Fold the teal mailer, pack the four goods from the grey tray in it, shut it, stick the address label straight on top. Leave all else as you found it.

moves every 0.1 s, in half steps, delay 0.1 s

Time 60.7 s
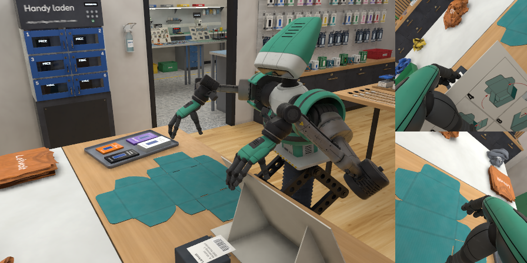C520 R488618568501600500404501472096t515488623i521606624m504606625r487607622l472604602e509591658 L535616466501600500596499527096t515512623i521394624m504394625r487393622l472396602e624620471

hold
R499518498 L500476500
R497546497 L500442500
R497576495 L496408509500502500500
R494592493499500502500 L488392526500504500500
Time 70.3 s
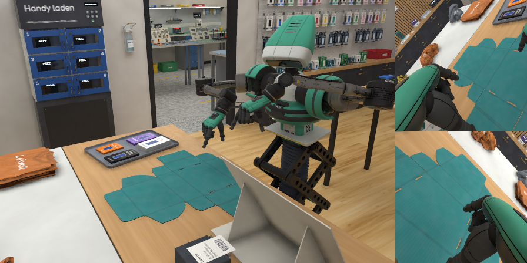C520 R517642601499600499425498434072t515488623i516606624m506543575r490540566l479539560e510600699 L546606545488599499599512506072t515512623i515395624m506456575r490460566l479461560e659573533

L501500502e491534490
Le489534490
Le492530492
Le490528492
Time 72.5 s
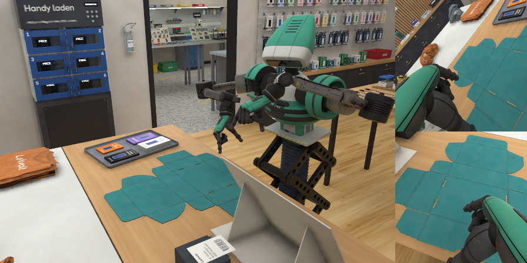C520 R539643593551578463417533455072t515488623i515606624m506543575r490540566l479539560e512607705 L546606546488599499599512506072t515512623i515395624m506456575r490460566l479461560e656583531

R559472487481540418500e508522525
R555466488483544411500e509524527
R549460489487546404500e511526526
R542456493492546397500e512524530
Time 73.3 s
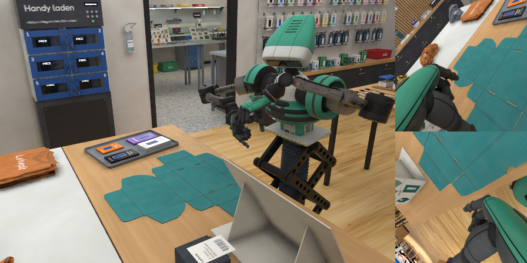C520 R556625588556490418487597480072t515488623i515606624m506543575r490540566l479539560e516614714 L546606546488599499599512506072t515512623i515395624m506456575r490460566l479461560e656583531

R489450505507542370500e517518533
R476444504506538358500e518518528
R453432496502536349500
R428424484494534357500
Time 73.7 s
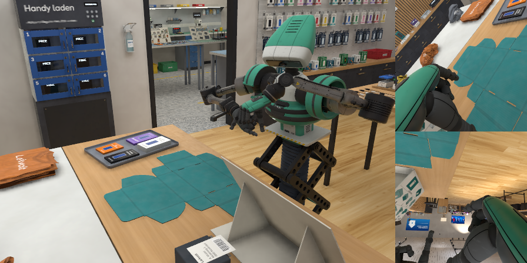C520 R551612588498466406572564475072t515488623i515606624m506543575r490540566l479539560e519618721 L546606546488599499599512506072t515512623i515395624m506456575r490460566l479461560e656583531

R404424473487534377500
R391434469485534394500e493508475
R383448471485536403500e492506469
R378468476490538406500e492508469
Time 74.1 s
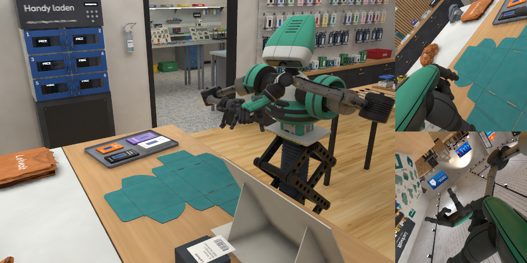C520 R533600584456478413590497456072t515488623i515606624m506543575r490540566l479539560e519619719 L546606546488599499599512506072t515512623i515395624m506456575r490460566l479461560e656583531

R378488482492538407500e492506469
R385508489497538410500e492506469
R395526492502536411500e494504469
R406540498505536416500e494504469
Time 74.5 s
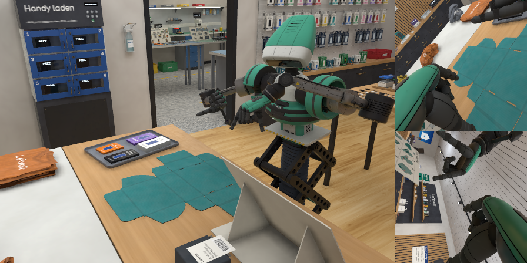C520 R507598581431512429555445437072t515488623i515606624m506543575r490540566l479539560e517620713 L546606546488599499599512506072t515512623i515395624m506456575r490460566l479461560e656583531

R412546502508538421500e494502469
R407548510512540429500e495506464
R390540521519542437500e497512457
R371536536526542450500e502520454
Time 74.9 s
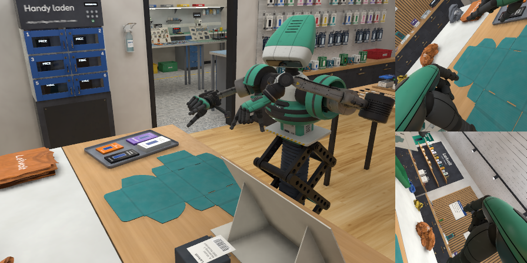C520 R489609582434554448502432427072t515488623i515606624m506543575r490540566l479539560e516621707 L546606546488599499599512506072t515512623i515395624m506456575r490460566l479461560e656583531

R372536548529534459500e506526453
R390540553528524464500e509526456
R413548554526516464500e510528460
R435552550523508463500e511524464
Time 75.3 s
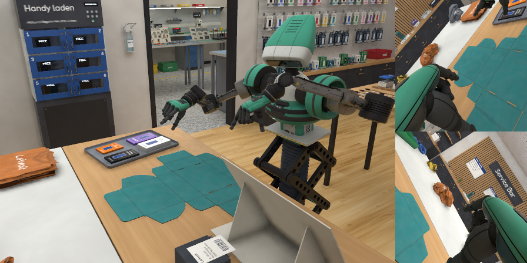C520 R463620593449583477462455419072t515488623i515606624m506543575r490540566l479539560e518627697 L546606546488599499599512506072t515512623i515395624m506456575r490460566l479461560e656583531

R456560545519500462500e512522468
R473558540516494465500e511520472
R486554533510490468500e512518476
R496550526506488469500e511516479
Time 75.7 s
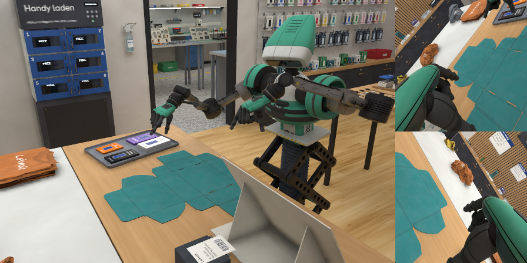C520 R456632602472595488454476415072t515488623i515606624m506543575r490540566l479539560e520631691 L546606546488599499599512506072t515512623i515395624m506456575r490460566l479461560e656583531

R501542520504488474500e508512483
R505536517503490479500e507510486
R505526513502492483500e505508488
R506518507501492487500e504504491
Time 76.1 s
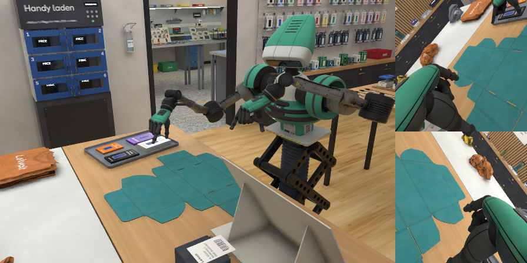C520 R457640606490599489458486411072t515488623i515606624m506543575r490540566l479539560e522633688 L546606546488599499599512506072t515512623i515395624m506456575r490460566l479461560e656583531

R505512503
hold
R501500502499500498500
hold
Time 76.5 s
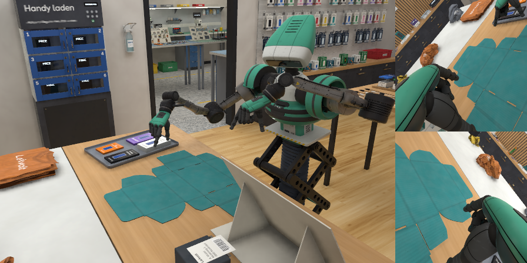C520 R458642607495599489460488409072t515488623i515606624m506543575r490540566l479539560e522633688 L546606546488599499599512506072t515512623i515395624m506456575r490460566l479461560e656583531

hold
R500498500
hold
hold
R500498500
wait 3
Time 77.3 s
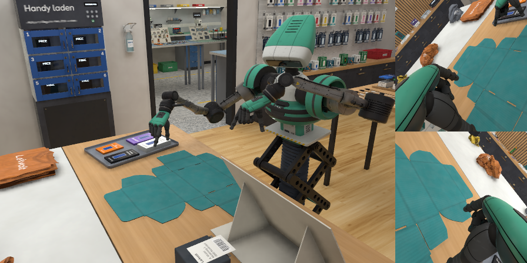C520 R458642607495599489459488409072t515488623i515606624m506543575r490540566l479539560e522633687 L546606546488599499599512506072t515512623i515395624m506456575r490460566l479461560e656583531

R502498499
L501500498
L504500493500498500500
L507500486498496499500
L510500481498496499500
L514502476498494499500e514494505
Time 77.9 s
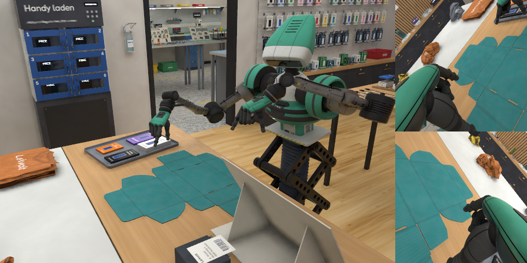C520 R458642607495599489459488409072t515488623i515606624m506543575r490540566l479539560e522633687 L547606543489599498599511508072t515512623i515395624m506456575r490460566l479461560e657583531

L519504468497492497500e520490507
L521502463495490497500e522490507
L524506459495490497500e525492508
L528504456496488499500e527492509
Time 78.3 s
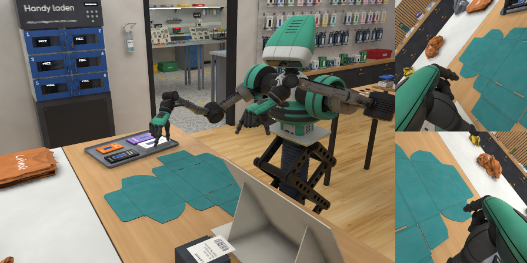C520 R458642607495599489459488409072t515488623i515606624m506543575r490540566l479539560e522633687 L551607536491599495599510514072t515512623i515395624m506456575r490460566l479461560e661582532

L533506452498486499500e534498510
L537508451499486498500e534504510
R500500500 L540510446499486498500e534504512
L540512448501486498500e534506512
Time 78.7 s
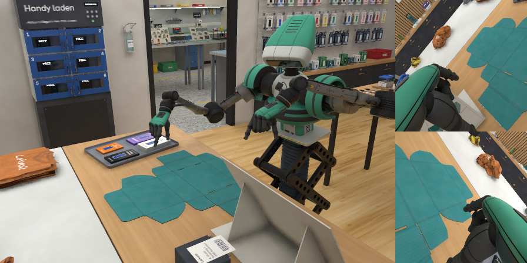C520 R458642607495599489459488409072t515488623i515606624m506543575r490540566l479539560e522633687 L558609526492599493597509523072t515512623i515395624m506456575r490460566l479461560e668582534

L541516450502486499500e534514512
L540520454504486501500e532520512
L539524459506488500500e532524512
L535528466509490502500e523530510
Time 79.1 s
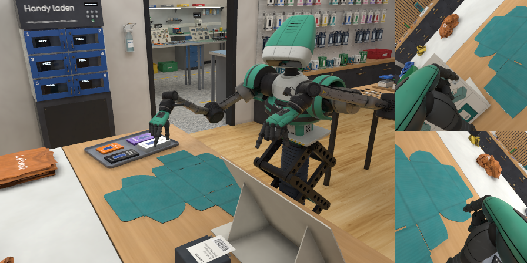C520 R458642607495599489459488409072t515488623i515606624m506543575r490540566l479539560e522633687 L565612518492600495595509531072t515512623i515395624m506456575r490460566l479461560e673584536

L528532472511492501500e522534505
L522536480511492503500
L513540488511496503500e512536507
L501540498512498505500e509526504
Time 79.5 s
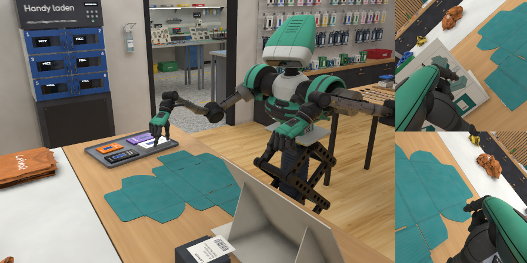C520 R458642607495599489459488409072t515488623i515606624m506543575r490540566l479539560e522633687 L571619513490600502592508537072t515512623i515395624m506456575r490460566l479461560e678591537

L491540506512500505500e502512501
L481534513510502506500e498496499
L473532522509506504500e491478496
Re502498501 L464530528507508504500e462592489
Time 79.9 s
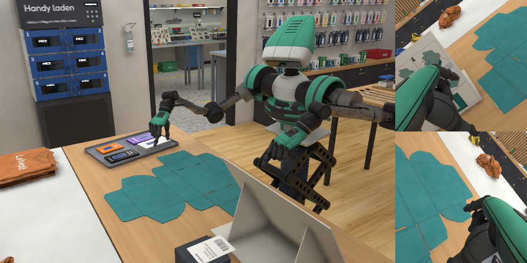C520 R458642607495599489459488409072t515488623i515606624m506543575r490540566l479539560e522633687 L567627515487599511593508536072t515512623i515395624m506456575r490460566l479461560e678593537

L455524534505510505500e451614488
L431522553504516507500e431628483
L396520585502526506500e406604473
L376514603499532504500e391576469
